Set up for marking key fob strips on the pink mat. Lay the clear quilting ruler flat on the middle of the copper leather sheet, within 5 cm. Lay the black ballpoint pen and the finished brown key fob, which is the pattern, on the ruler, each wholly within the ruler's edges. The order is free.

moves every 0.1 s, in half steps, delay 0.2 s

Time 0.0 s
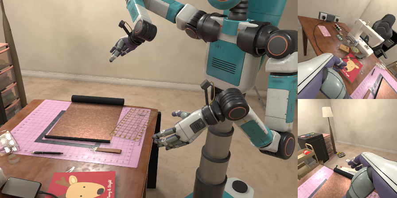C527 R461589529435576493490500599093t515490622i521603619m504605623r487605619l472601598e485526580 L518612421441546566556465575093t515510622i521397619m504395623r487394619l472398598e619635434

hold
R500506500e502490494 L500504500
R500518500e507478482 L500518500e509514489
R500534500e508480475 L500536500e517526483
R501546498e506492471 L501548498e517534486
R500550497e510480455 L502550501e515538489
R498544499501500498500e513480458 L502542501e510538488
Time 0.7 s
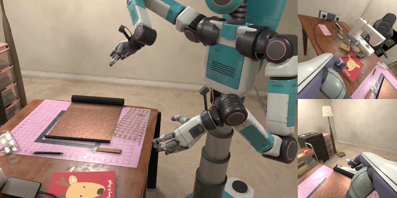C527 R461596529435576493490500599093t515490622i521603619m504605623r487605619l472602598e486523576 L518619421441546566556465575093t515510622i521397619m504395623r487394619l472398598e621638432

R498540499e507508477 L501540498e507536485
R498540499e499532492 L500534500e506536484
R497532500501500498500e503534503 L499524502e500532479
Le502514483
hold
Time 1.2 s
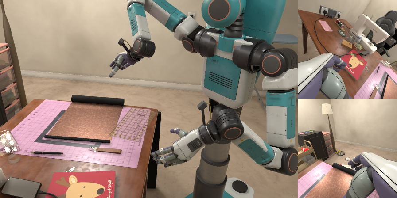C527 R461608529436576494490500599093t515490622i521603619m504605623r487605619l472602598e488524568 L518630421441546566556465575093t515510622i521397619m504395623r487394619l472398598e624648429

hold
L502502501
hold
R502500501498502499500t500502500i500498501m500498500r500498500l500499501 L499500504499502502500
R497504503494508498500t500505500i500495502m500494500r500495500l500496502 L490506518493508505500
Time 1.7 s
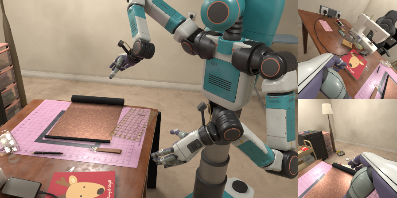C527 R461609528436577494490499599093t515490622i521603619m504605623r487605619l472602598e488526568 L518631421441546566556465575093t515510622i521397619m504395623r487394619l472398598e624650426

R493506505487514497500t500509500i500492502m500491500r500491500l500494503 L481512534486516507500
R492510506483522496500t500510500i500491503m500490500r500490500l500492504 L473518546482522508500
R492512509480528493500t500511500i500490502m500489500r500489500 L471518552480526511500
R489512509478528492500t500511500m500489500r500489500l501495502 L468520555478528513500
R489512509478528492500t500511500i500492501m500489500r500489500l501494502 L467520556477526512500
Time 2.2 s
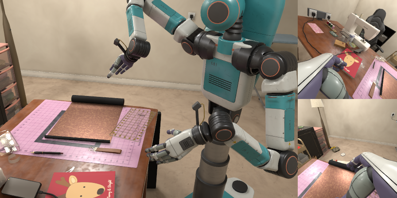C527 R459610530438578494503510599080t515500622i521594622m504595623r488595620l472594602e488529572 L513634429447550569568476569093t515510622i521397619m504395623r487394619l472398598e623651427

R491514511480530493500t500509500i500491501m500489500r500489500l500492503 L467518556477526512500
R492514512480530493500t500506500i500490500m500489500r500489500l500493502 L468518555478528513500
R492514512478530492500t500505500i500489500m500495500r500496500l500493502 L468520555478528513500
R494516513479530490500t500505500m500495500r500496500l500493502 L470520556478526513500
R494516516481530491500t500506500i500497500m500497500r500497500l500493502 L470520556478526513500
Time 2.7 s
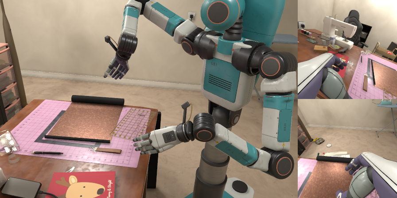C527 R457614532442582495532528590050t515514622i521580623m504578623r488578620l472584606e489536580 L504640444459560569586499551093t515510622i521397619m504395623r487394619l472398598e618651428

R496516517481530491500t500497500i500499500m500499500l500498500 L470520556477528512500
R496516517482530490500t500506498i500493499m500496499l500497500 L469518558477528512500
R497518519482530490500t500498500i500499500m500499500 L469518558478526513500
R499518520482530490500t500502500 L468520555478526513500
R500518521484530488500t500503500i500501500m500499500e513566537 L470518556478526513500
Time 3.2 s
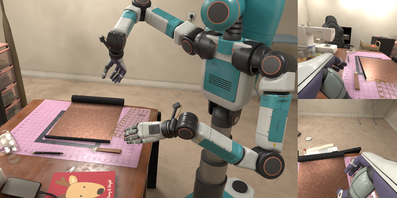C527 R455619537449586495559539570039t515519622i521572623m504574623r488575620l472577607e491545590 L496646460469571564595519525093t515510622i521397619m504395623r487394619l472398598e610650427

R499518523484530488500t501516497i500493499m500496499e515576537 L470518556480528511500
R499518523484532488500t500502500i500501500m500501500l501498501e515598534 L469520558478528510500
R502518523484532488500e520626528 L469520558477526512500
R505522525484530488500e524624518 L470518559478526513500
R509520529484530488500m500501500l500502500e529594515 L474518560478528513500
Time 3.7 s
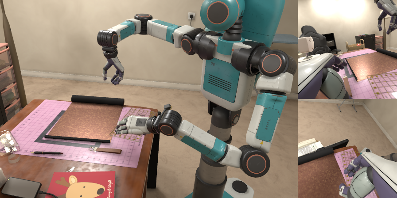C527 R455625542458590495581541542030t515526621i521571623m504572622r488575620l472575607e494566599 L487652475477580555595531494093t515510622i521397619m504395623r487394619l472398598e597649426

R509520529485532487500e531556516 L473518556478526513500
R506522524485532487500e526534512 L470518553478526513500
R506522524486530488500e525518514 L468520555477526512500
R508520528486530488500e528514516 L470520556478526513500
R511520530486530485500e531518516 L473518559478526513500
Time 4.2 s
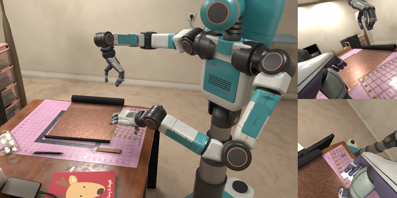C527 R457631550467594491594534509038t515521622i521574623m504574623r488575620l473576607e503589605 L478658491479588542585538463093t515510622i521397619m504395623r487394619l472398598e582645428

R512522532485530484500e534514519 L471518557478528513500
R514524533485532487500e538510523 L470518556480526511500e439466516
R517522533485532487500e540514518 L477516548482522508500e444462507
R517522533486530485500e538510517 L483510535485516508500e456464502
R517524533486530485500e538510517 L491506516493508505500e477480499
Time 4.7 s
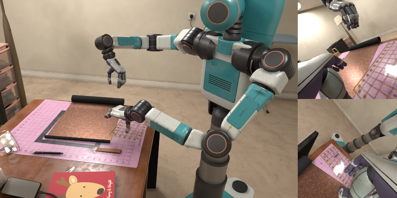C527 R461637558476596486595520477038t515521622i521574623m504574623r488575620l473576607e512593610 L470664506478593529568536436093t515510622i521397619m504395623r487394619l472398598e567637433

R519522533486530485500e542522513
R521522534485530487500e543532508
R521524534485530487500e544532507 L502498501500500500500
R524526534486532485500e544528507
R525524535485532484500
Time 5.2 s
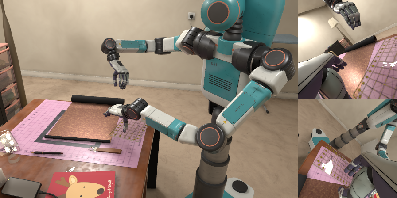C527 R466644568485596478586502449038t515521622i521574623m504574623r488575620l473576607e523599613 L469665509477594525563534430093t515510622i521397619m504395623r487394619l472398598e560632433

R530524536486530485500
R530524536486530485500
R531524537486530485500
R534524537486530485500
R535524536485530487500
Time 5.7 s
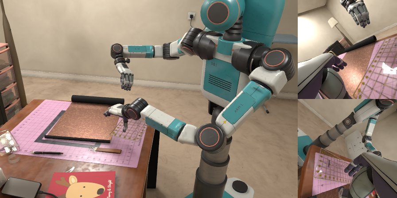C527 R474651577490594468565482427038t515521622i521574623m504574623r488575620l473576607e536606615 L469665510477594525563534430093t515510622i521397619m504395623r487394619l472398598e560632434

R538526536485530487500
R539526537486532485500
R541524538486532485500
R544524538485530487500
R546526535485530487500
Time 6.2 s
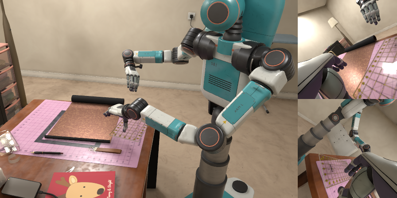C527 R484658587492590457537463415038t515521622i521574623m504574623r488575620l473576607e551612614 L469665510477594525563534430093t515510622i521397619m504395623r487394619l472398598e560632433

R549524535486532485500
R551524536485532487500
R554524536486532488500
R556524536486530488500e551514481
R558524534486530488500e548514478
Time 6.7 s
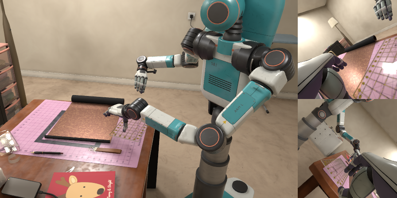C527 R497664597488584447505448415038t515521622i521574623m504574623r488575620l473576607e565616611 L468665510477594525563534430093t515510622i521397619m504395623r487394619l472398598e560632433

R553524530486530488500
R544518525489524491500
R533514520492518493500
R518506510
R506502502498502499500
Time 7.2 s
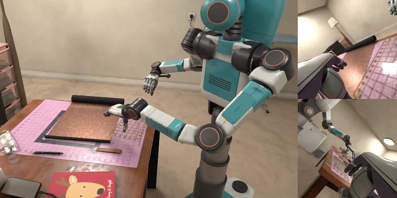C527 R510670605482579442478439424038t515521622i521574623m504574623r488575620l473576607e577619606 L468665509477594525563534430093t515510622i521397619m504395623r487394619l472398598e560632433

R502500501
R502500501
R502498501 L499500502
hold
hold
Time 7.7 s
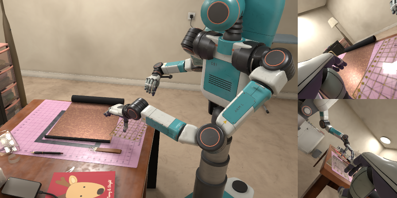C527 R512671606481579441475438425038t515521622i521574623m504574623r488575620l473576607e578619606 L469665510477594525563534430093t515510622i521397619m504395623r487394619l472398598e561632434

hold
R497500497 L497498497
hold
hold
R503498503 L504498501
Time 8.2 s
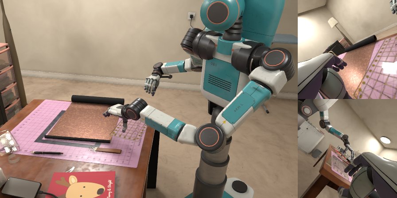C527 R511671606481579441475438425038t515521622i521574623m504574623r488575620l473576607e578619605 L468665509477594525563534430093t515510622i521397619m504395623r487394619l472398598e560632433

R498498499 L503500497
R495498496 L500500494
R497500497 L495510490e497494492
L492526482e493486483
L493534481e493486483
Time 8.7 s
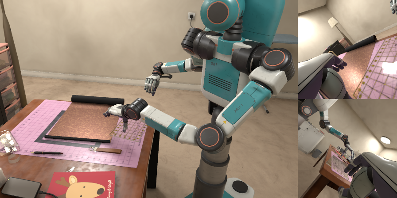C527 R511670606481579441475438425038t515521622i521574623m504574623r488575620l473576607e579619606 L468665509477594525563534430093t515510622i521397619m504395623r487394619l472398598e560632433

L496528486e495488488
L498522493e495490493
L498516496e495492496
R501500498 L500514500e494494498
L500516500e494492498
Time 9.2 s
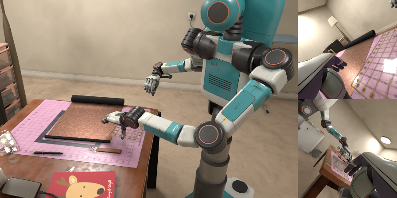C527 R511671606481579441475438425038t515521622i521574623m504574623r488575620l473576607e578619606 L467673505477594525563534430093t515510622i521397619m504395623r487394619l472398598e559629430

L500512500e497494497
hold
hold
hold
L501508498
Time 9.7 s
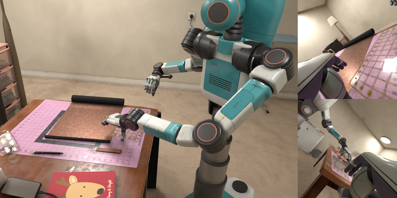C527 R512671606481579441475438425038t515521622i521574623m504574623r488575620l473576607e579619606 L466675505477594525563534430093t515510622i521397619m504395623r487394619l472398598e557627429

L501512498t499500500e497496497
L501514498
hold
hold
R493516483 L505510512
R486536467 L512508526
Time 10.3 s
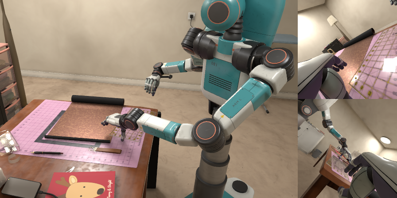C527 R512671606481579441475438425038t515521622i521574623m504574623r488575620l473576607e579619606 L466675505478594525563533430093t516510622i521397619m504395623r487394619l472398598e556626429

R481546455 L516508543
R482546450 L519506554t505497501
R485534450e501528477 L521506558t507497501
R484518452e506522478 L521506558t509497502
R484506454e509514484 L521506555t510497502
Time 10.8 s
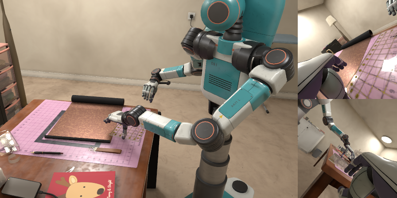C527 R508680596481579441475438425038t515521622i521574623m504574623r488575620l473576607e577624602 L469675513478595524563533430093t508512621i521397619m504395623r487394619l472398598e556628433

R486500461e508510488 L518506550t511497502
R493498478 L512508532t512496501
R498500493 L507508514t512495501
Lt511495501
Lt510496501
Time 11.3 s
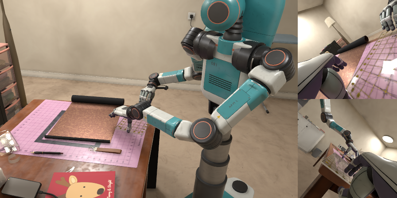C527 R504682585481579441475438425038t515521622i521574623m504574623r488575620l473576607e579628598 L473675525478594524563533429093t512512621i521397619m504395623r487394619l472398598e557632440

hold
hold
R502500501
R503500503 Lt506498501
Lt505498501
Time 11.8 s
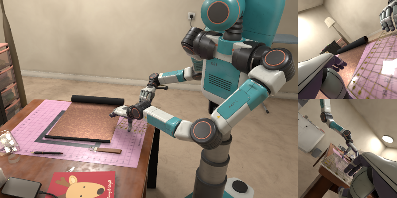C527 R504682585481579441475438425038t515521622i521574623m504574623r488575620l473576607e579628598 L473675525478594524563533429093t517509622i521397619m504395623r487394619l472398598e557632440

Lt504498501
hold
Lt504499501
R501500498t500503500i500498500m500497500r500496500l500496500 L501498498t503499501e501500493
R505498494t500505500i500496500m500496500r500494500l500495500 L500476494e491484479
R507498492500502500500t500505500i500496500m500496500r500494500 L504454480t501500500e492476461
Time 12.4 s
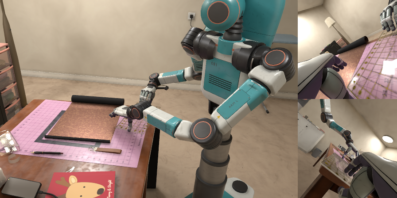C527 R505682586481579441475438425038t515521622i521574623m504574623r488575620l473576607e579628598 L473675525478594524563533430093t517509623i521397619m504395623r487394619l472398598e557632440

Rt500504500i500496500m500496500r500494500l500495500 L520444459t497501499e507480443
Rt500504500i500496500m500496500r500494500l500493500 L537454442t496502499
Rt500504500i500496500m500496500r500494500 L549470431t496501499
Rt500504500i500496500m500496500r500494500l500494500 L557484425
Rt500504500i500496500m500496500r500494500 L561490423
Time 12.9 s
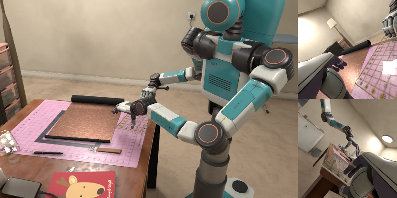C527 R506682585481579441475438426025t515528622i521568623m504568623r488565620l473567608e581628597 L478664515477594525563534430093t517509622i521397619m504395623r487394619l472398598e559628428

Rt500504500i500496500m500496500r500494500l500497500 L563490425e567502431
Rt500505500i500495499m500495500r500498499l500497500 L561490426
Rt500499500i500495499m500501500 L561490426
Rt501511496i500495499m500498499r500498499 L560490425
Rt502523490i499490498m500494497r500497499 L560490425
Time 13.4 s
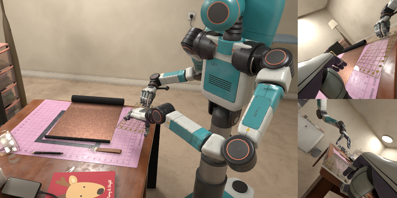C527 R506682585480578441475438426017t515531623i521562623m504563623r487559620l472561608e581628597 L495661494477594525563534430093t515509622i521397619m504395623r487394619l472398598e576628408

Rt504533484i499484495m500490496r500496499 L559490426
Rt504530485r501495498 L554492435
Ri499483495m501489496r501494498l500499500 L542492449
R500500500 L526496467
Rm501489496 L512498486
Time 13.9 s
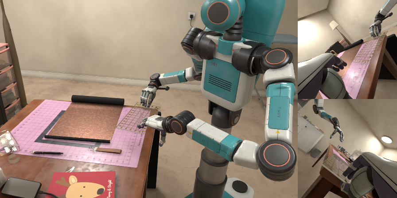C527 R506682585480578440475437426012t515535621i521561622m504563623r487559619l472560608e581629597 L511658474477594525563534430093t515509622i521397619m504395623r487394619l472398598e596620392

hold
L500500500
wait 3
Ri500486495 L502500501
hold
L502500501
hold
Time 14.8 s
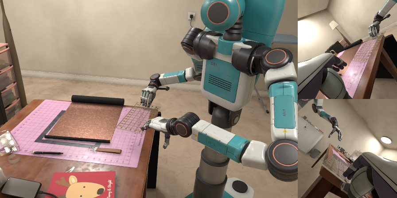C527 R506682584480577440475436427011t516534621i521559622m504562622r488558619l472559608e581629597 L514658472477594525563534430093t515509622i521397619m504395623r487394619l472398598e601617389

hold
R500478497501500498500
R497454495497500500500
R498444493493500502500
R497438492490500502500t502525488m500492497r500495498
R495430488490500502500
R493422481489500504500t502521491i499484495m500491497r501494497l500497500e518492497
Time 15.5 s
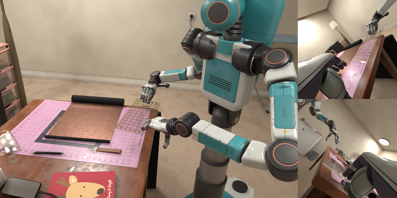C527 R505674583479574436476433430005t516539619i521559622m505560622r488557619l472559608e583627598 L514658472477594525563534430093t515509622i521397619m504395623r487394619l472398598e601617389

R491414474485500505500t502522490i499484494
R489412467482500506500m500492497l500496500
R486414458482500506500t502523489m500492497r500497499
R482416453482502506500i500485494l500498500
R479420445481502507500i500484494e506514484
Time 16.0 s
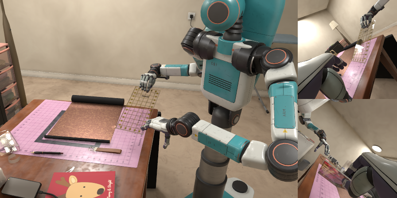C527 R503651577476564427480423439000t516542619i520556621m504556621r488555618l472556607e588624598 L514658472477594525563534430093t515509622i521397619m504395623r487394619l472398598e601617389

R476426442481504507500e501520480
R467436450486516504500t502520490i498483493m501491496r501495498l501498500e507520477
R456448462492528503500
R451464474495534503500
R453476483499536502500
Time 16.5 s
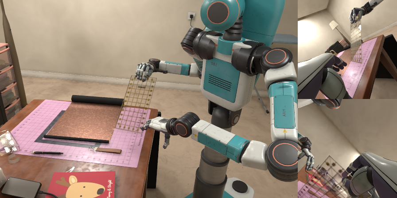C527 R496630562469551420480414453000t517544619i524557622m504555622r488554618l472555607e589627594 L514658472477594525563534430093t515509622i521397619m504395623r487394619l472398598e601617389

R454482489500538500500
R454486489500538500500
R454490486499536502500
R452490488499536502500
R454494489500538500500
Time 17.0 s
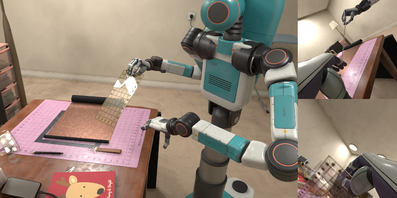C527 R482623557444550434466414462000t517543619i525556621m504554622r488554617l473554607e593630588 L514658472477594525563534430093t515509622i521397619m504395623r487394619l472398598e601617389

R454496489500538500500t500520490i495482493m500493497r500497499l501498500
R452500488502536501500e492502503
R450504488502536501500
R445506490502538501500
R444510491500536503500t500523489m501495497l501499500e436436598
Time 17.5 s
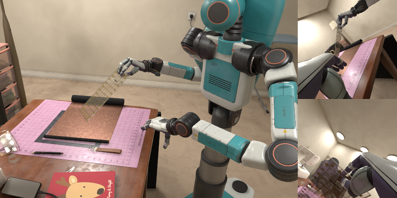C527 R468621554425551457456414476000t517542620i528555621m504554622r488554618l474554607e592631588 L514658472477594525563534430093t515509622i521397619m504395623r487394619l472398598e601617389

R444514491499536502500e412448583
R444514488500538500500e401480550
R451510484503536500500i492483493l501499500e405510518
R459504483503534500500e417530495
R471496485501530498500e435534483
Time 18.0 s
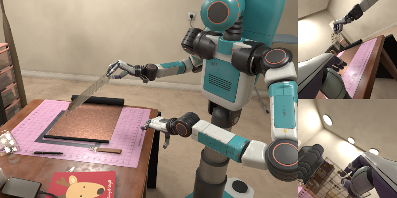C527 R452624552415550485451413493000t517541620i528554621m505554621r488554618l474554607e573620607 L514658472477594525563534430093t515509622i521397619m504395623r487394619l472398598e601617389

R482492487501522498500i501487495l500501500e455530482
R492494493502512501500t505524488i503489496e477516490
R498496499e494504498
Rt504523488i500485494l498501500e501502498
hold
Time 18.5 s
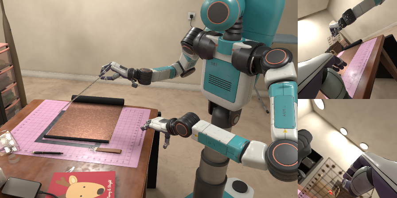C527 R445624550414551506449414504000t514542620i519556621m505554621r488553618l475555607e557627604 L514658472477594525563534430093t515509622i521397619m504395623r487394619l472398598e601617389

R500500500
R498516496
R498536493m500494497l500499500
R502544491
R508546491498498499500e515514486
